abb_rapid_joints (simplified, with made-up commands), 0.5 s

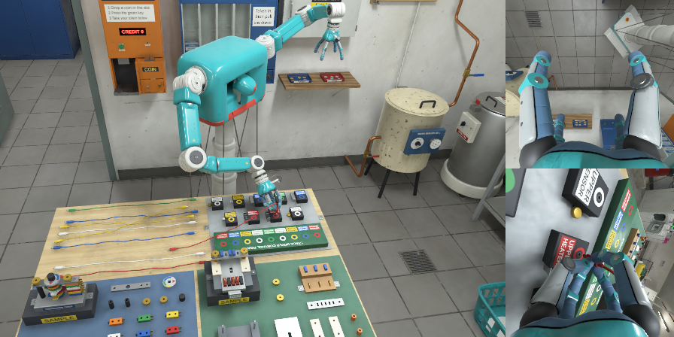R joints 30 38 -65 97 -4 -70 135, 491 -245 67, 70 -17 -70, 30 -81 50, 1, tips 0 -1 120, 12 0 121, 0 13 121, -6 0 123. L joints 88 101 -57 112 -62 109 -53, 327 425 533, 0 0 -100, 0 -100 0, 126, tips 0 73 123, 73 0 123, 0 -73 123, -73 0 123. Torso joints 660. Base. Camera 1132 -1393 1267, -45 66 -60, 81 59 4
T_ROB_R: MoveAbsJ [29.8,38.0,-64.6,97.0,-3.8,-70.0,135.1], v10, fine, tool0;
T_ROB_R: g_MoveTo 1.1;
T_ROB_R: Set_thumb [0.0,-1.4,120.2];
T_ROB_R: Set_index [12.3,0.0,121.4];
T_ROB_R: Set_middle [0.0,13.1,121.4];
T_ROB_R: Set_ring [-6.0,0.0,122.7];
T_ROB_L: MoveAbsJ [88.1,101.2,-57.3,111.9,-62.1,108.8,-52.8], v10, fine, tool0;
T_ROB_L: g_MoveTo 126.1;
T_ROB_L: Set_thumb [0.0,72.7,123.1];
T_ROB_L: Set_index [72.8,0.0,123.1];
T_ROB_L: Set_middle [0.0,-72.8,123.1];
T_ROB_L: Set_ring [-72.8,0.0,123.1];
Set_torso [660.1];
Set_base [0.0,0.0,0.0];

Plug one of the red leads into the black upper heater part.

T_ROB_R: MoveAbsJ [29.0,37.2,-64.7,94.7,-4.5,-68.1,135.5], v30, fine, tool0;
T_ROB_R: g_MoveTo 0.0;
T_ROB_R: Set_thumb [0.0,18.5,104.2];
T_ROB_R: Set_index [-17.7,0.0,97.4];
T_ROB_R: Set_middle [0.0,-17.0,97.4];
T_ROB_R: Set_ring [26.2,0.0,92.6];
